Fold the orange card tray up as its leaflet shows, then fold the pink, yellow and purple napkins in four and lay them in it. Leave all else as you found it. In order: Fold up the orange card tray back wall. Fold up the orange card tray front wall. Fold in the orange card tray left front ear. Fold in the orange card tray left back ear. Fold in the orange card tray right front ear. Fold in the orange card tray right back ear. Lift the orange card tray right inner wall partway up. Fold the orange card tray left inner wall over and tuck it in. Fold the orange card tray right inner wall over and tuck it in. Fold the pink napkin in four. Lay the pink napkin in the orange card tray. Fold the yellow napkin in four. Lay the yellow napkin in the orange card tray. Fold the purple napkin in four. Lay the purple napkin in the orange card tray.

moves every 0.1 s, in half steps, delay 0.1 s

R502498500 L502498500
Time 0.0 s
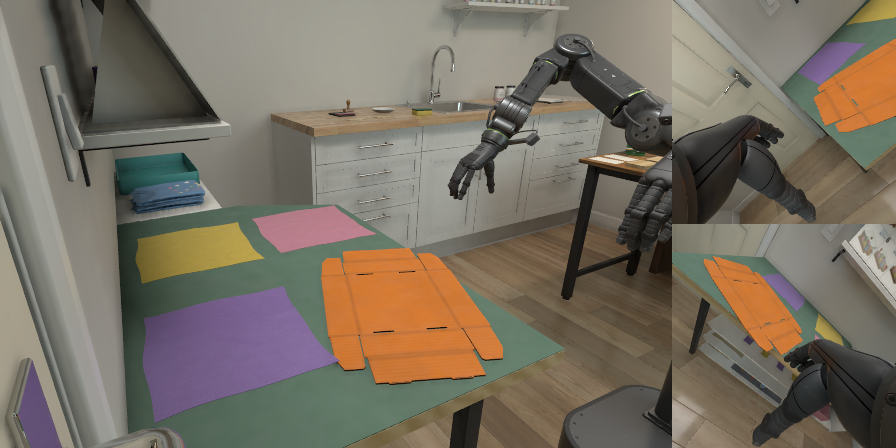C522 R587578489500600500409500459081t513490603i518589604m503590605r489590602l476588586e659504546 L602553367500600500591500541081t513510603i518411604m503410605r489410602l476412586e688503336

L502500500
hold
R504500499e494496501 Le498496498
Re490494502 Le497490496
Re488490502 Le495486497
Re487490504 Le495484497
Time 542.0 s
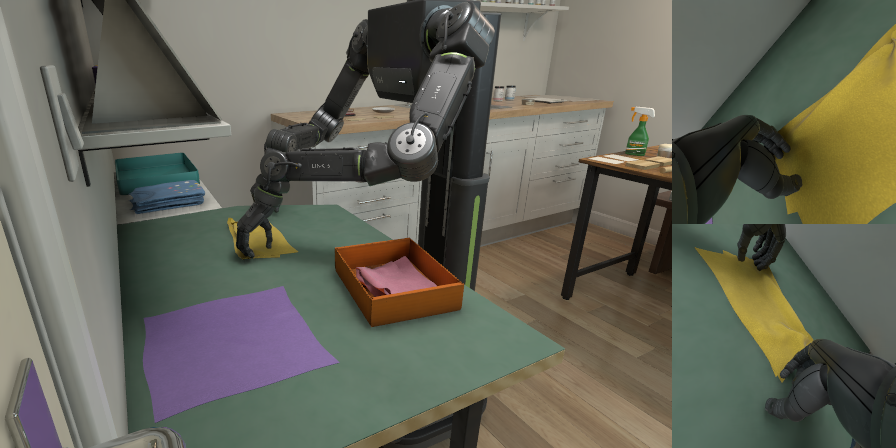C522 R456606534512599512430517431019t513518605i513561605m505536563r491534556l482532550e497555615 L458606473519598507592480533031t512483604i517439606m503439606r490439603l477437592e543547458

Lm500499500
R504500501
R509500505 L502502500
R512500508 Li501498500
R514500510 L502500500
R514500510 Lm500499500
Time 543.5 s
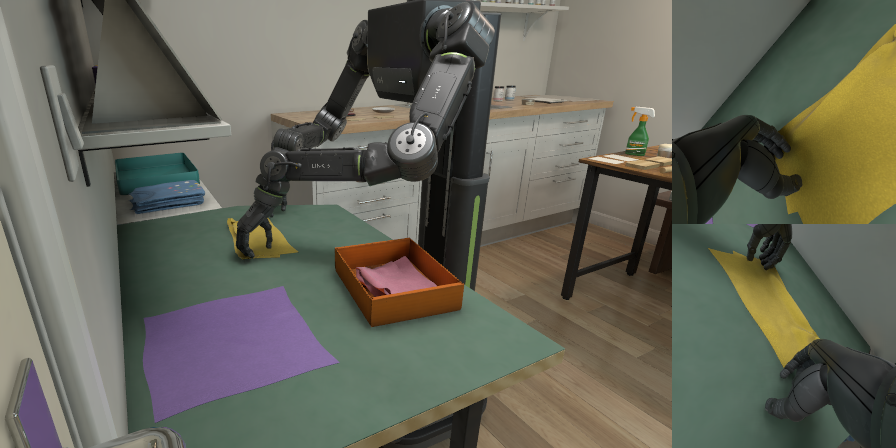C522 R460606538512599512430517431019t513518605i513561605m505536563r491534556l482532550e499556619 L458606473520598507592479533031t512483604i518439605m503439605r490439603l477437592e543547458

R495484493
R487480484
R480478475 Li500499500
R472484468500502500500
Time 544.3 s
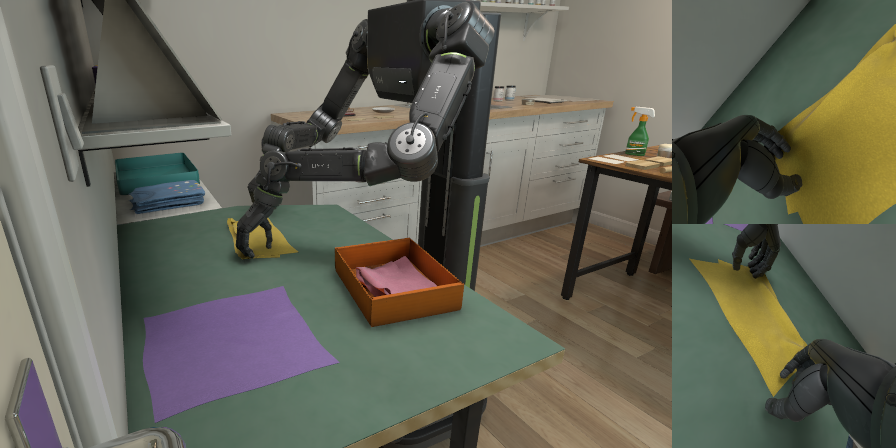C522 R454602531513598512429517432019t513518605i513561605m505536563r491534556l482532550e495555611 L458606473520598507592479533031t512483604i518439605m503439605r490439603l477437592e543547458

R469498463500504502500
R470506465500504502500 Li500499500
R474516468500504502500
R482522479 Lm501500500
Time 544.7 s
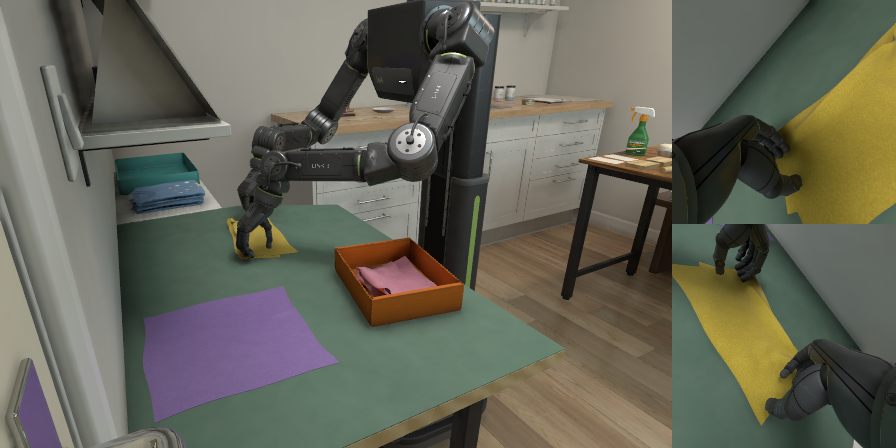C522 R448602524513598512427518434019t513518605i513561605m505536563r491534556l482532550e492555603 L458606473520598507592479533031t512483604i517439605m503439605r490439603l477437592e543547458

R492522489
R499514496498502500500
hold
R502502502
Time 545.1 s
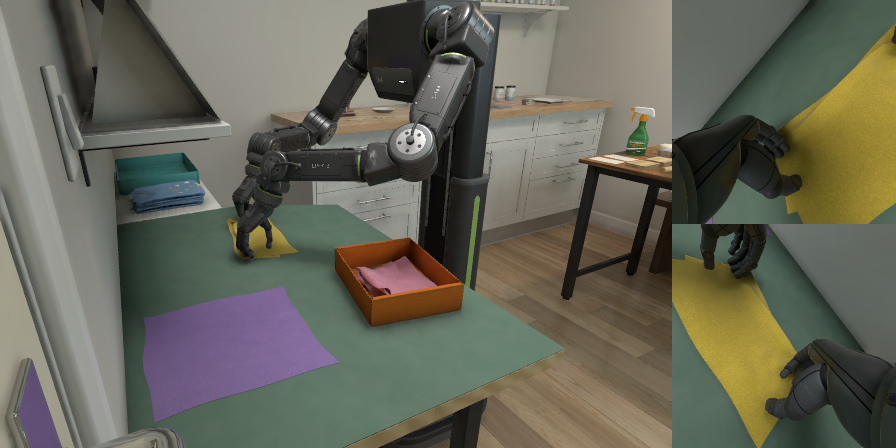C522 R445606521513598512426518435018t513518605i513561605m505536563r491534556l482532550e491555599 L458606473520598507592479533031t512483604i517439605m504439605r490439603l477437592e543547458

Lm499500500
hold
hold
R507502503 L504500501
R511500506 L509502505i501500500
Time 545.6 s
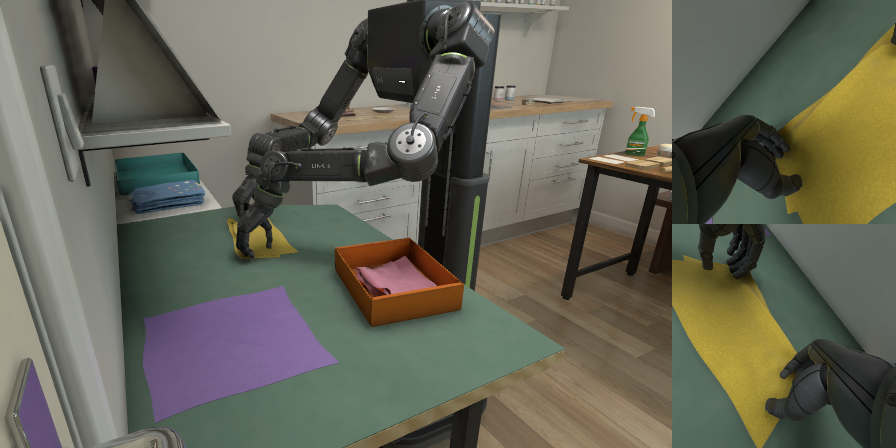C522 R445606521513599511426517435018t513518605i512561605m505536563r491534556l482532550e491555599 L458606473520598507592479533031t512483604i517438605m503439605r490439603l477437592e543547458

R515500508 L513502506i501500501
R518500509 L515500506i501501501
R518500509 L515500506
R518500509 L513500506i500502500
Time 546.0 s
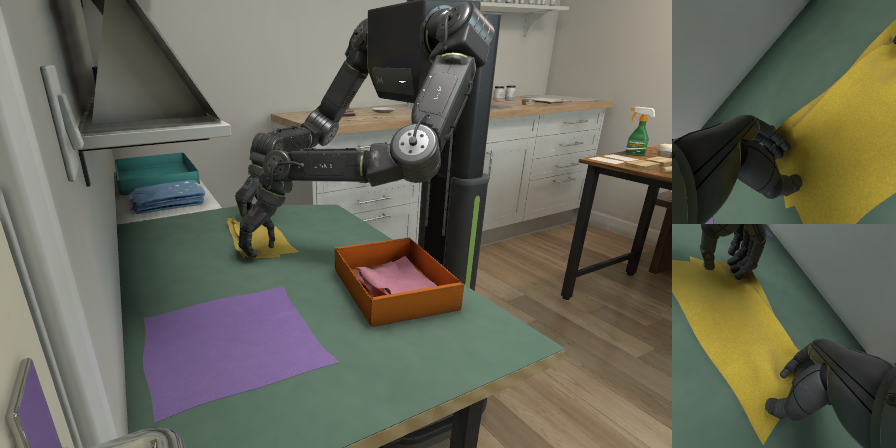C522 R448606522513599511426517435019t513518605i512562605m505536563r491534556l482532550e492556600 L460606474519598506592480533032t512483604i518438606m503439605r490439603l477437592e545547457

R517500507 L513500508
R517498507 L513500508
R516498509i501499500 L513500508
R516498509 L513500506
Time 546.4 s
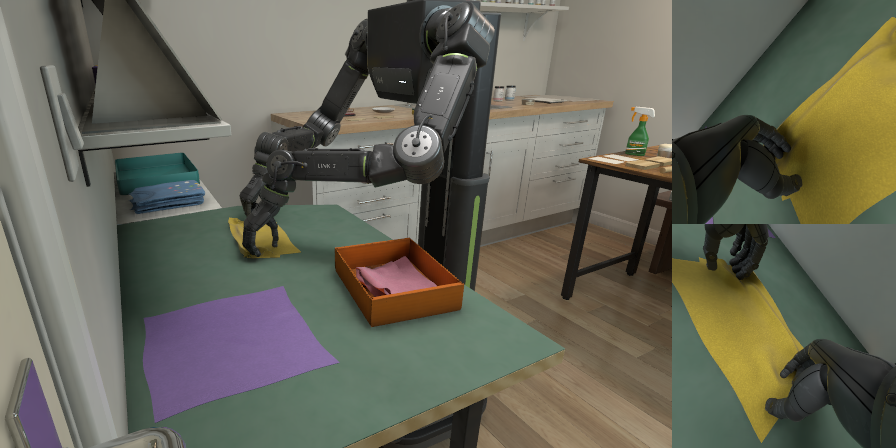C522 R450606523513599511426517435019t513518605i513562605m505536563r491534556l482532550e494556602 L461606475519598507592480533031t512483604i518439606m503439605r490439603l477437592e546548457

R515500508i500499500 L513500506
R515500508 L513500506i499501499
R511498504
R507498503
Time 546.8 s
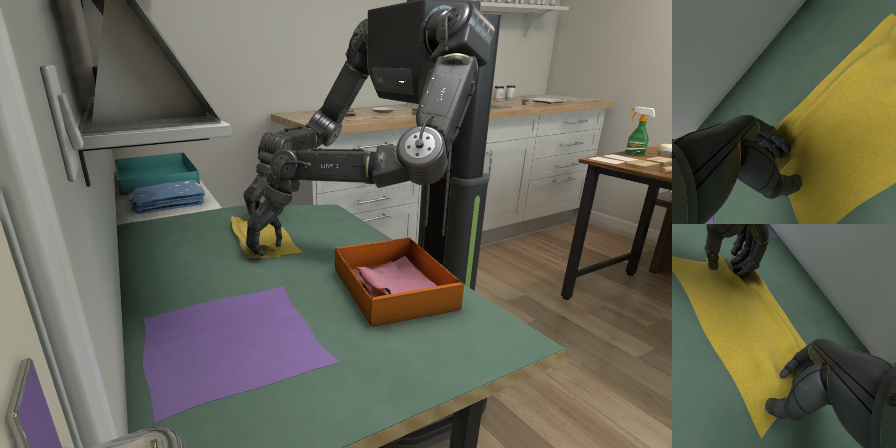C522 R453606525513599511426517435018t513518605i513561605m505536563r491534556l482532550e495557604 L463606476520598507592479533031t512483604i518440605m503439605r490439603l477437592e548548457

L502498502
Li500499500
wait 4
R502492498 L500498500
R499484492500498500500
R495478483500496500500 L498498498
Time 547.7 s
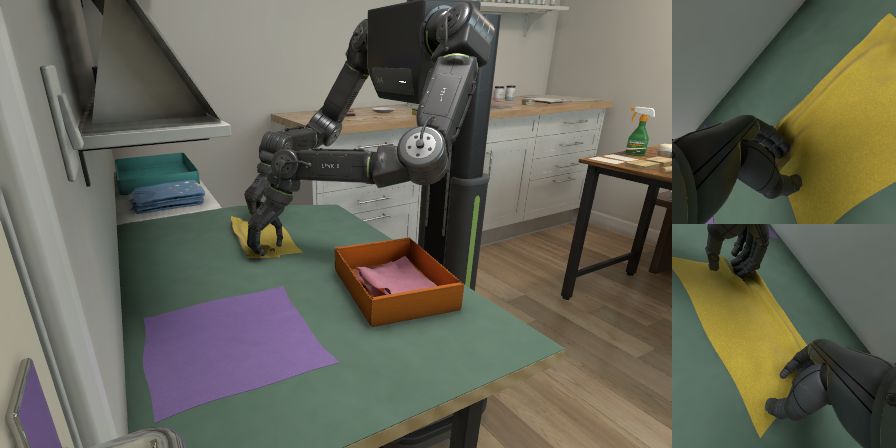C522 R453605525513598511426517435018t513518605i513561605m505536563r491534556l482532550e495557604 L464606476520598507592479533031t512483604i517439605m503439605r490439603l477437592e548548457

R489476473500492500500 L496500499
R488482464500492500500 L496500499
R485488460500490500500 L496500499
R484492456500490502500 L495498497
